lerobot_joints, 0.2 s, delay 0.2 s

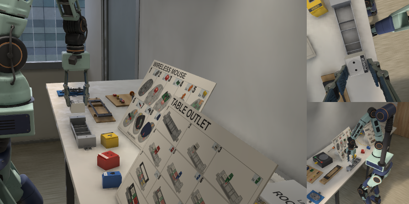R joints -16 14 30 137 -13 32 -34, 259 222 113, 0 0 -100, -100 -2 0, 50. Torso joints 376. Base. Camera 94 -1152 502, 31 91 -27, 95 -32 3
{"j1.pos": -16.3, "j2.pos": 14.0, "j3.pos": 29.9, "j4.pos": 136.6, "j5.pos": -13.2, "j6.pos": 32.1, "j7.pos": -34.4, "grip.pos": 36, "t1.pos": 376.2, "forward.pos": 0.0, "left.pos": 0.0, "turn_left.pos": 0.0}

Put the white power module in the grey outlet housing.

{"j1.pos": -16.8, "j2.pos": 14.6, "j3.pos": 29.5, "j4.pos": 136.7, "j5.pos": -14.0, "j6.pos": 31.2, "j7.pos": -33.6, "grip.pos": 29, "t1.pos": 376.2, "forward.pos": 0.1, "left.pos": 0.0, "turn_left.pos": 0.0}
